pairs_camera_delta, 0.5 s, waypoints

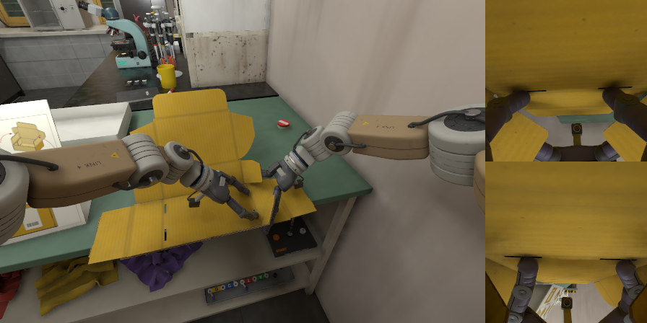R 18 109 601, -72 65 26, 26 59 -76, 126, tips 0 -102 126, 0 103 128. L 18 107 588, 69 44 58, -25 -60 76, 66, tips 0 42 146, 0 -41 147. Base. Head -12 38. Camera 462, 0 -79 -62

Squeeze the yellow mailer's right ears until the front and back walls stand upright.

R: position x=-9 y=+1 z=-3 index index_x=+0 index_y=-1 index_z=+1 | L: position x=+1 y=+3 z=+1 rotation rx=+0.2 ry=-0.1 rz=+0.1 grip=+4 thumb thumb_x=+0 thumb_y=+1 thumb_z=+1 index index_x=+0 index_y=-3 index_z=+1 | base forward=+0 left=+0 turn_left=+0.0
